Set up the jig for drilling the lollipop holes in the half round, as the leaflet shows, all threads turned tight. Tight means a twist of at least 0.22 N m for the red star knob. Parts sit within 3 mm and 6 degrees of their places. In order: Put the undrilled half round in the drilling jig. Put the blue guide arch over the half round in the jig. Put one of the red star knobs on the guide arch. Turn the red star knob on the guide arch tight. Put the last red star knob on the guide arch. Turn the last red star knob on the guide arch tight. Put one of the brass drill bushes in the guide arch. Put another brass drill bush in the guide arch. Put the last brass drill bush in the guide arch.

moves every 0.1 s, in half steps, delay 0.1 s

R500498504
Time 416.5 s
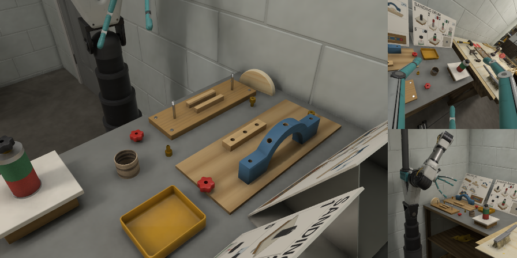C538 R448557424485551415401495515175t500404700i583548700m417548700e427454436

R508500506502498500500t500506500i495497500m505497500
R518504509506496502500t500512500i490494500m510494500
R541512517514492504500t500512500i490494500m510494500
R565520528524486505500t500511500i491495500m509495500
R591532539532480507500t500511500i490495500m510495500
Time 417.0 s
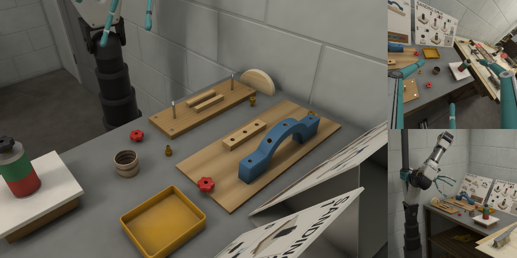C538 R450558425486553416401494513156t500416700i573542700m427542700e427455435

R612540548540472507500t500511500i491495500m509495500
R624548558542464507500t500511500i491495500m509495500
R630552563542458505500t500511500i491494500m509494500e525552459
R629556570542454501500t500511500i491494500m509494500e529554465
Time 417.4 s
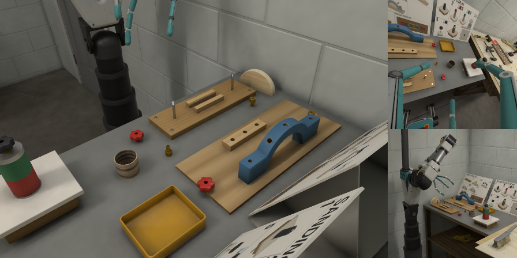C538 R466565432493568427401489498129t500430700i562536700m438536700e430460429

R629560574540452497500t500511500i490494500m510494500
R627562578538452493500t500511500i490495500m510495500
R625562580536450491500t500511500i490495500m510495500
R623562582536452489500t500512500i490494500m510494500
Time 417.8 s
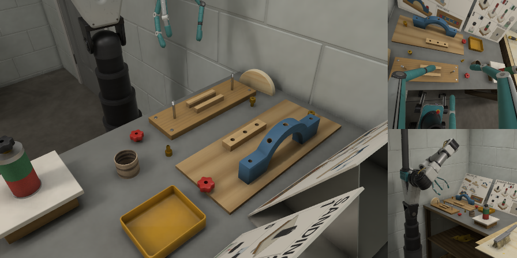C538 R488576444509582444404492472099t500445700i549528700m451528700e435469424

R621562580534452487500t500512500i490494500m510494500
R621560576533454483500t500512500i490494500m510494500
R622560566529456481500t500511500i489494500m511494500e525578471
R622558552527460479500t500506500i491495500m505497500e521582469
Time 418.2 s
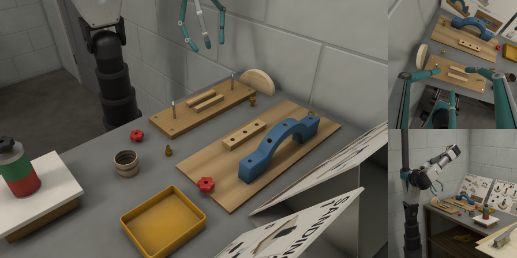C538 R509586458526590465415505448069t500461700i536521700m464521700e441481420

R621558534525462477500t500504500i495497500m505497500e517584469
R613556516521468477500t500504499i496498499m505497499
R598550499517474479500t500508498i492495498m510494498
R576540489511482484500t500499500i500499500m501500500
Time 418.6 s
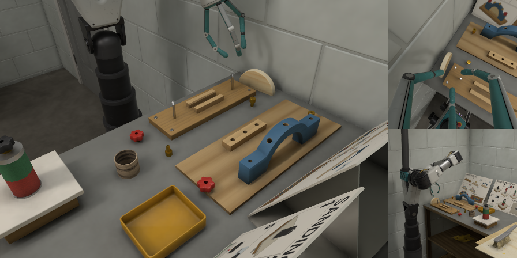C538 R529595466541590485429522433050t500469700i527516700m472516700e445494416

R552528488508490488500i502501501m498501501
R530516491504494492500t500496501
R514508496
hold
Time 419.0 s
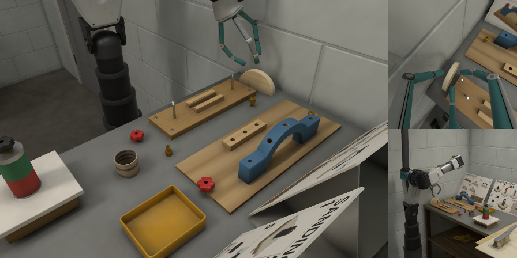C538 R540601464548587493436530429049t500469700i527515700m474515700e445502413

hold
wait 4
R500498504
R500498506
hold
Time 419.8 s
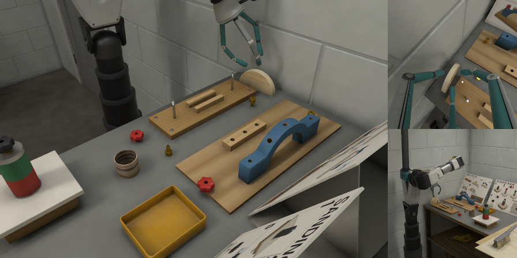C538 R540601464549587494437531429049t500469700i527515700m473515700e445503413

hold
hold
hold
R502508502
R506520504500502502500
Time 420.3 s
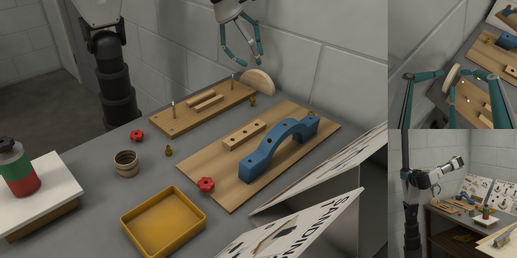C538 R541601464549587494437531429049t500469700i527515700m473515700e445503413

R510540504
R514554504t500503500i497498500m503498500
R512564504500502500500t500503499i496498499m504498499
R508564504t500505499i493496498m507496498
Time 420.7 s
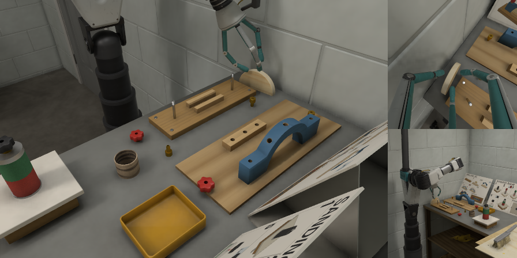C538 R542607464548587494436530430045t500470700i525514700m475514700e447506414

R502554504t500502500i497498499m503498499
R500538502t500498500i502501500m498501500
R500522502t500495501i506504501m494504501
Rm494503501
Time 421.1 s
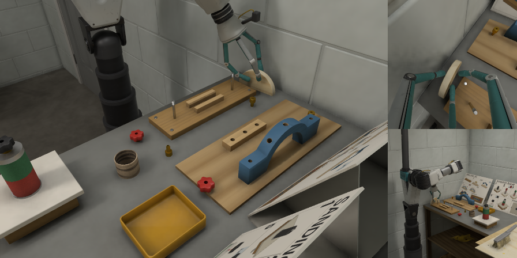C538 R543616464549587493435531430041t500471699i523513699m477513699e449512415

Ri503502501
Rt500503500i498499500m502499500
Rt500509500i493495500m508496500
Rt500513500i490494500m510494500
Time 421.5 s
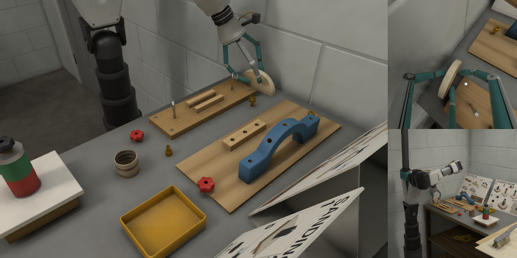C538 R543617464549587493435531430046t500471700i525515699m475515699e450513415

Rt500512500i490494500m510494500
Rt500502500i494497500
Rt500504498i495497498m505496498
Rt500511495i489493495m511493495
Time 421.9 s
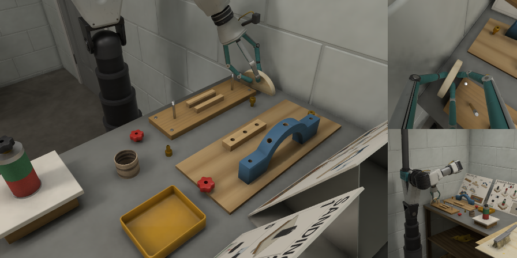C538 R543617464549587493435531430024t500480700i515509700m485509700e450513415

Rt500516494i484490492m516490492
Ri487490494
Rt500517495i489489495m511489495
hold
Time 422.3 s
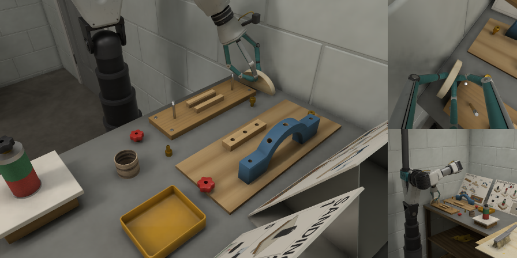C538 R543617464549587493435531430012t500483698i506509696m494508695e450513415

Rt500516495
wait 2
R496492502
R494482502500498500500
R486462498498490502500
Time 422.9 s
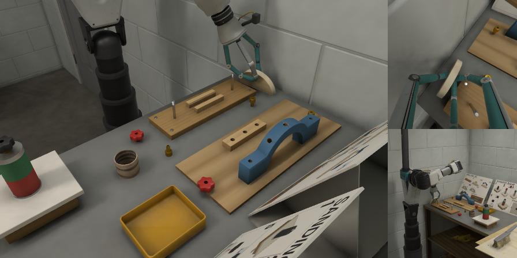C538 R543617464549587493435531430012t500483698i505508696m495508696e450513415

R480440495494480504500
R465418485490462506500
R453406476486444508500
R441400464484430511500
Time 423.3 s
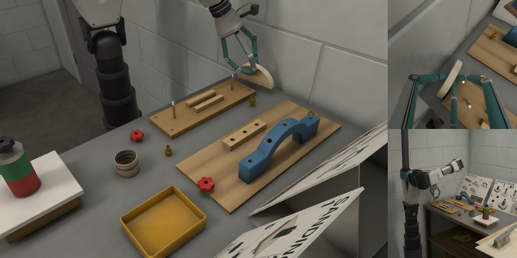C538 R540609464548588496442528424012t500483698i505508696m495508696e446508412

R430404452484420511500
R420418443484416509500
R412438435484412507500
R407466429486412502500
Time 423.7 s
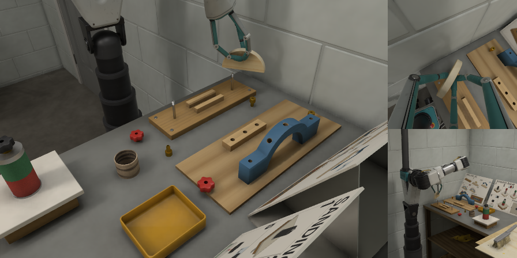C538 R529595458543590506475518405012t500483698i505508696m495508696e431502401

R407494427486412502500
R411524429488412498500e392570440
R420550435490414498500e404576451
R434564446492420496500
